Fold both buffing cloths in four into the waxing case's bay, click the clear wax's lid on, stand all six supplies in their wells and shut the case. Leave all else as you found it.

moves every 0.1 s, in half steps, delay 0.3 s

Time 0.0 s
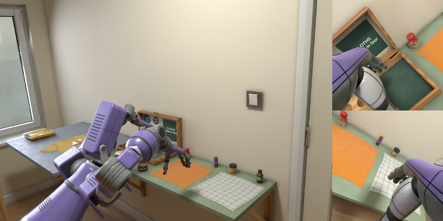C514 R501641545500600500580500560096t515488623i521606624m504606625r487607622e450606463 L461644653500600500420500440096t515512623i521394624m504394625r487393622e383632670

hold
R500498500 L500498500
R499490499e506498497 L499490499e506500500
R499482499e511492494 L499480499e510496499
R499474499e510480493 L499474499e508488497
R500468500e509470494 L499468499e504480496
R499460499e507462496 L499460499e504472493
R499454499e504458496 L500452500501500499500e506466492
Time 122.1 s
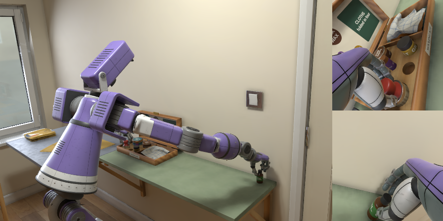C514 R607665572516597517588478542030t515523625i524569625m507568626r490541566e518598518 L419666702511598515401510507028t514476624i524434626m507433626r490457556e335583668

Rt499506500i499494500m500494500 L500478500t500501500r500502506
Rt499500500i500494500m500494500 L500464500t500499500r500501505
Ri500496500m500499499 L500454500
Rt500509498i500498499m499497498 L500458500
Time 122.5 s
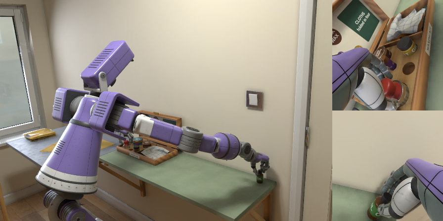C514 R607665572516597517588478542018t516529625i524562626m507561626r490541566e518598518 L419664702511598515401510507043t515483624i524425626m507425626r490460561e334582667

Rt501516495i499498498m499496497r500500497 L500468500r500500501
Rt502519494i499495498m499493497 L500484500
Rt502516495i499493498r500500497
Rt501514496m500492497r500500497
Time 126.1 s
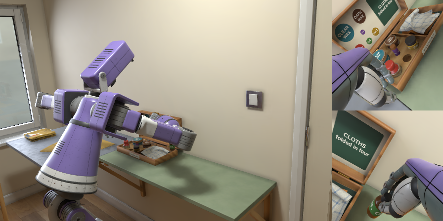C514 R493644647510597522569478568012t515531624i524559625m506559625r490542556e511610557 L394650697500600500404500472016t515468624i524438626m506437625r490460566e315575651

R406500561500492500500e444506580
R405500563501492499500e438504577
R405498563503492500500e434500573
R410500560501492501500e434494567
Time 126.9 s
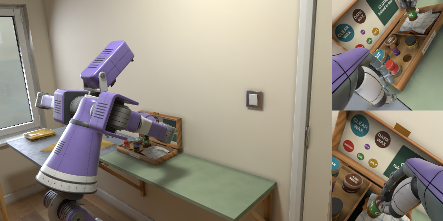C514 R453644673507597523561478576012t515531624i524559625m506559625r490542556e485610591 L394650697500600500404500472016t515468624i524438626m506437625r490460566e315575651

R424522549500492500500
R437534542500494500500
R464548524
R489556508
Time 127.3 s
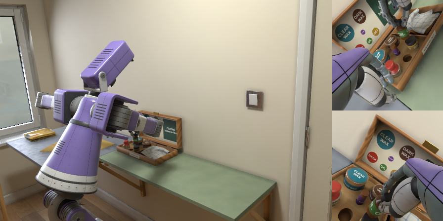C514 R435646685506597523557478579012t515531624i524559625m506559625r490542556e469607601 L394650697500600500404500472016t515468624i524438626m506437625r490460566e315575651

R501540499
hold
hold
hold
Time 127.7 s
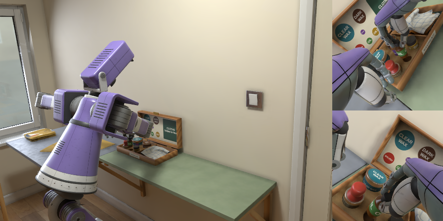C514 R428656690506597523555478580012t515531624i524559625m506559625r490542556e462611601 L394650697500600500404500472016t515468624i524438626m506437625r490460566e315575651

R501500501497500500500
R501502504490500498500
R499504504489500497500
R497506503
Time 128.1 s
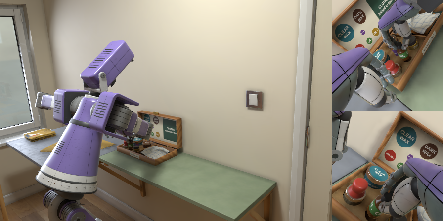C514 R428657689506597522555478581012t515531624i524559625m506559625r490542556e462611601 L394650697500600500404500472016t515468624i524438626m506437625r490460566e315575651

R500508500
R501510499t500515495r500501500
R500512500
R500512500499500501500
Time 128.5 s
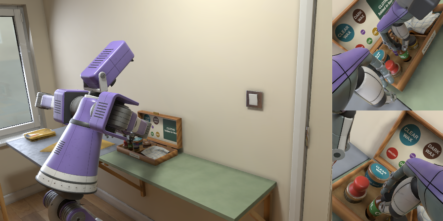C514 R428658690507598517555482582012t515531624i524559625m506559625r490542556e459610602 L394650697500600500404500472016t515468624i524438626m506437625r490460566e315575651

R500510500
R500510500
R500512500
R499510499
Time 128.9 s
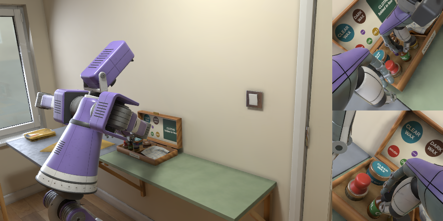C514 R428661690507598517555482582012t515532624i524559625m506559626r490543556e459611602 L394650697500600500404500472016t515468624i524438626m506437625r490460566e315575651

R500506500
R500504500
hold
hold
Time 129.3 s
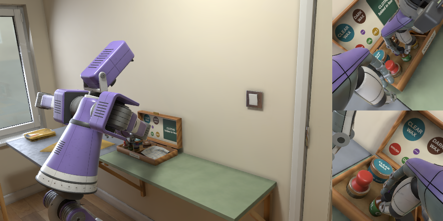C514 R428663690507598517555482582012t515532624i524559625m506559625r490543556e458612602 L394650697500600500404500472016t515468624i524438626m506437625r490460566e315575651

Rt500507498i499497499m500496498
Rt500499500i500499500m500499500
R500502500i500501500m500501500
Rt500499500i500502500m500502500
Rt500498500i500502500m500502500
Rt500497500i500503500m500503500
Rt500493500i500506500m500508500r500498504
Ri500506500m500507500r500497506
Rt500497500m500504500r500497507
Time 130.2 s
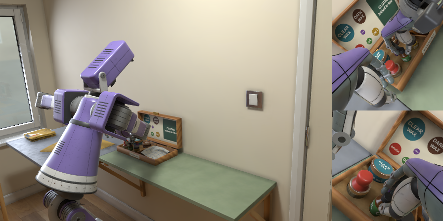C514 R428663690507598517555482582018t515529624i524562625m506562626r490543556e458612602 L394650697500600500404500472016t515468624i524438626m506437625r490460566e315575651

Rt500501500r500499506
hold
Rr500500502
R500498500r500500501
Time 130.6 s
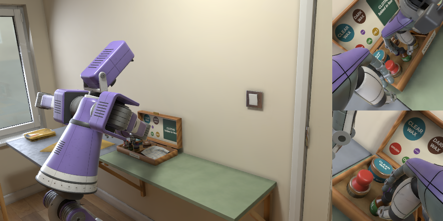C514 R428663690507598517555482582029t515524624i524568625m506569626r490540563e458612602 L394650697500600500404500472016t515468624i524438626m506437625r490460566e315575651

hold
R500482500 L516492502501496499500
R500452500 L541478505503492494500
R513434485 L566466505504488493500
R536436459497500500500 L582456507507484490500
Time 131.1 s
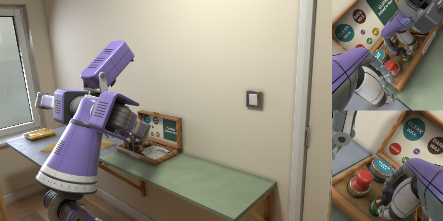C514 R428662690507598517555482582028t515525624i524568625m506569626r490540566e458612602 L394650697500600500404500472016t515468624i524438626m506437625r490460566e315575651

R554454436496500501500e585498473 L589452505506484489500
R563472424496500501500e597490464 L589452505506484489500
R567484417494500503500e598484457 L589452508506482489500
R567494417493500501500e590492449 L589452508507482487500
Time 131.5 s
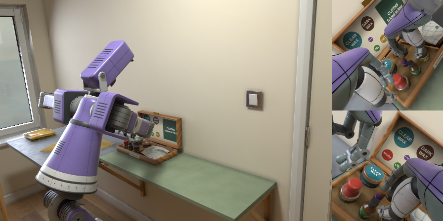C514 R433650684506598516555483582028t515525624i524568625m506569626r490540566e470610599 L409642698506600504407507463016t515468624i524438626m506437625r490460566e321575657

R566498416493500501500e580500442 L589450508509482489500
R567500414491500503500e576504434 L588450507507482490500
R569500416e572502427 L588448507506484489500
R569502416493500501500e566498424 L588452507507484487500
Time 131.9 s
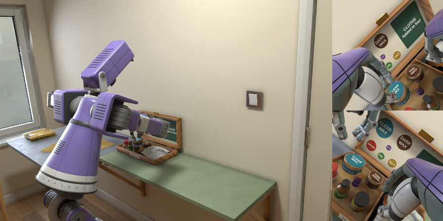C514 R446646667505599514555486582028t515525624i524568625m506569626r490540566e490608589 L428632700513599510414516452016t515468624i524438626m506437625r490460566e331576665

R567502414493500501500e563494419 L589448508507482487500
R569502416491502503500e559492412 L589448508506482489500
R569502416e553488406 L588448507507484490500
R567502417494500503500e544494399 L586448508509484489500
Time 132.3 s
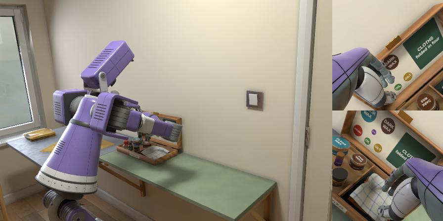C514 R461646649504599510555490583028t515525624i524568625m506569626r490540566e505608572 L447621702519597517422526443016t515468624i524438626m506437625r490460566e346577673

R565502417493500501500 L575462505507484490500
R566500416493500501500 L559482504506488492500
R566502419494500503500 L537496503504494496500e538498505
R566502419494500503500
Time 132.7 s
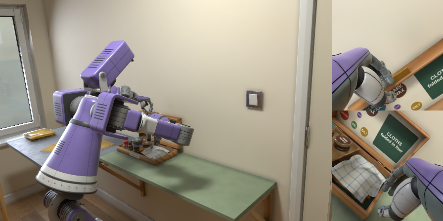C514 R475646631502600506555494583028t515525624i524568625m506569626r490540566e515606551 L466610704525594524432534435016t515468624i524438626m506437625r490460566e363576679

R557508427 L501500501501498499500
R543520447496500501500
R526524469 L500502500
R510514487
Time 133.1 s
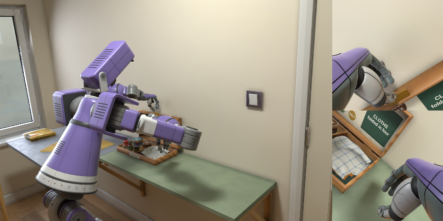C514 R489647614501600502555498583028t515525624i524568625m506569626r490540566e518600527 L473608705526593527436537433016t515468624i524438626m506437625r490460566e368576679

hold
hold
L499520499
L497540497500502500500
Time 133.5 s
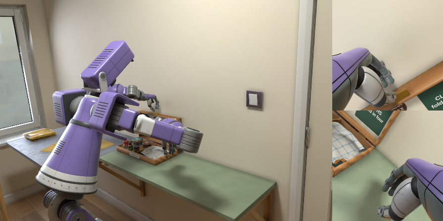C514 R494650608500600500555500583028t515525624i524568625m506569626r490540566e518599521 L473609705526593527436538433016t515468624i524438626m506437625r490460566e368576679

R501500501 L493542493
L485530484504500496500
L465520464510500490500
L447514446516500485500m500501500
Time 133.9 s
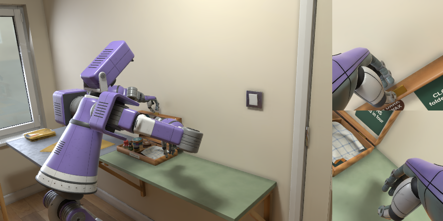C514 R494650608500600500555500583028t515525624i524568625m506569626r490540566e518599521 L472614704526593527436538433016t515468624i524438626m506437625r490460566e368579679

L437514438519500482500e434518484
L437522436519500482500m500502500e435520482
L437530436520500480500e444526480
L438538437520500480500i500502499m500502500
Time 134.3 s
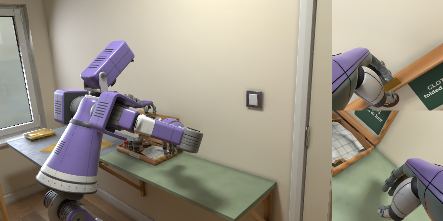C514 R494650608500600500555500583028t515525624i524568625m506569626r490540566e518599521 L464617696534587535439549437017t515468624i524437626m506436625r490460566e356583677

L441546440520500480500i500501500
L447554443519500482500
L450562449520500480500m500499500
L454568453520500480500m500499500
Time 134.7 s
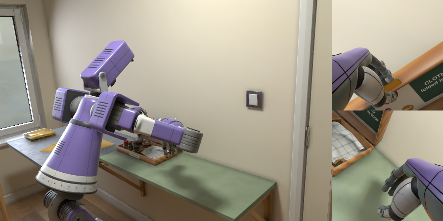C514 R494650608500600500555500583028t515525624i524568625m506569626r490540566e518599521 L452623683546575547448566446015t515468624i524438625m506438626r490460566e346589672

L458574457519500482500e504552484
L461580460519500482500e516556485
L469580466519500485500
L472584469517500486500
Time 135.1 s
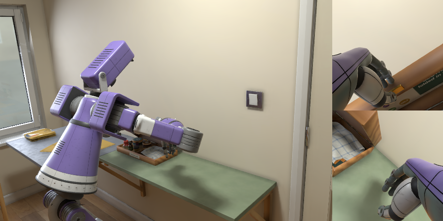C514 R494650608500600500555500583028t515525624i524568625m506569626r490540566e518599521 L441636672555561557458579456016t515469625i524438626m506438626r490460566e343600668

L480578477511500489500
L485568484509500492500
L489558489507500493500
L492548491506500494500t500497499e523532486
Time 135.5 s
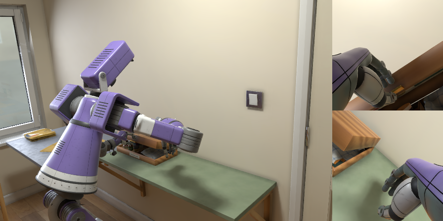C514 R494650608500600500555500583028t515525624i524568625m506569626r490540566e518599521 L435653665562546564468589467017t515470625i524438626m506438626r490460566e347612663

L497528497
L500510500t500497499
hold
hold
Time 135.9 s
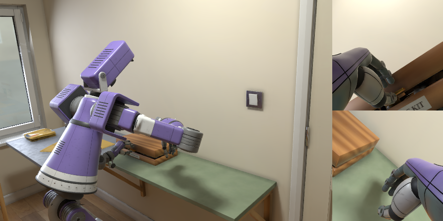C514 R494650608500600500555500583028t515525624i524568625m506569626r490540566e518599521 L433664663564540566473592471016t515469624i524438626m506438626r490460566e351619660

hold
Lt501501501
L503500503
hold
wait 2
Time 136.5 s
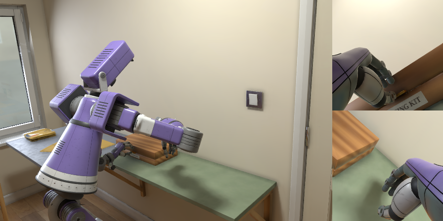C514 R494650608500600500555500583028t515525624i524568625m506569626r490540566e518599521 L433664663564540566472592471015t515468624i524438626m506438626r490460566e351619660

L501508504501500499500
L503512506t501501500
L504514504503498497500
L503512503t500502500
L503510503
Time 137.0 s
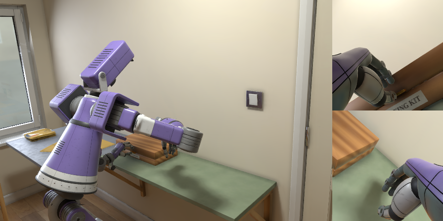C514 R494650608500600500555500583028t515525624i524568625m506569626r490540566e518599521 L433665663564540566473592471014t515467624i524438626m506438626r490460566e352620660

L501508501
L499506499
L499506499501500499500
L499506499
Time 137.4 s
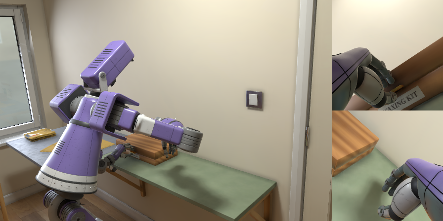C514 R494650608500600500555500583028t515525624i524568625m506569626r490540566e518599521 L433667664564538567474592472016t515469624i524438626m506438626r490460566e353622659

L500506500
L500506500
L500506500
hold
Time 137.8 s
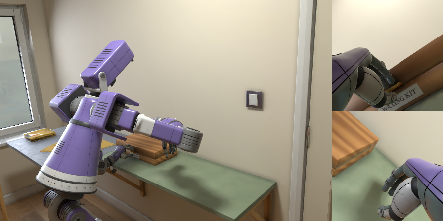C514 R494650608500600500555500583028t515525624i524568625m506569626r490540566e518599521 L433669664564537567474593473016t515469624i524438626m506438626r490460566e353623659

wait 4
L500500497
hold
hold
hold
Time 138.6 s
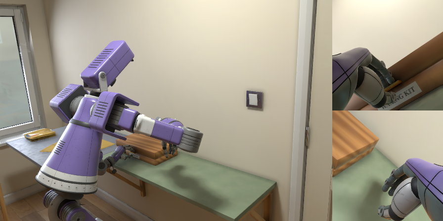C514 R494650608500600500555500583028t515525624i524568625m506569626r490540566e518599521 L433669664564538567474593473016t515469624i524438626m506438626r490460566e354623658

L480496480
L462490461e466502485
L457476458
L464460466t500499500e458486491
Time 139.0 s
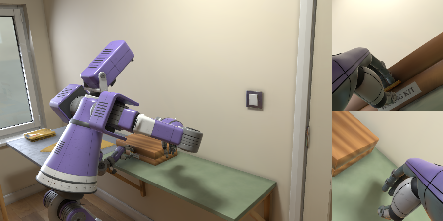C514 R494650608500600500555500583028t515525624i524568625m506569626r490540566e518599521 L431669662564537567474593473016t515469624i524438626m506438626r490460566e353623658

L472450471e456480492
L480452477
L487468487
hold
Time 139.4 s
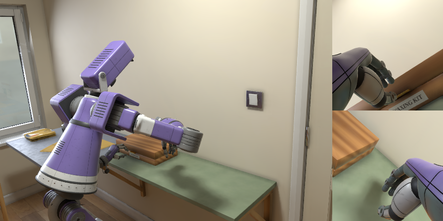C514 R494650608500600500555500583028t515525624i524568625m506569626r490540566e518599521 L424662654564538567474593472016t515469624i524438626m506438626r490460566e343621655

hold
hold
hold
hold
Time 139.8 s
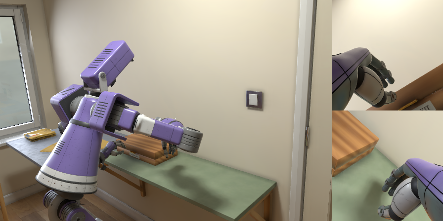C514 R494650608500600500555500583028t515525624i524568625m506569626r490540566e518599521 L422657652564538567474593473015t515468624i524438626m506438626r490460566e341619656

hold
hold
hold
hold
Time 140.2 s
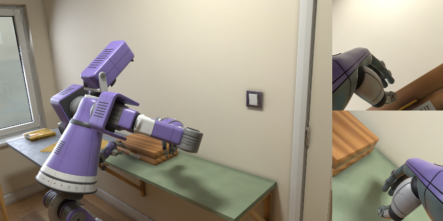C514 R494650608500600500555500583028t515525624i524568625m506569626r490540566e518599521 L422657652564537567474593473015t515468624i524438626m506438626r490460566e341619656

hold
hold
hold
hold
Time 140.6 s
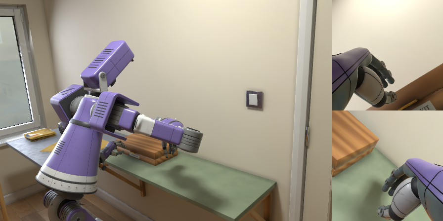C514 R494650608500600500555500583028t515525624i524568625m506569626r490540566e518599521 L422658652564537567474593473015t515468624i524438626m506438626r490460566e341619656

done
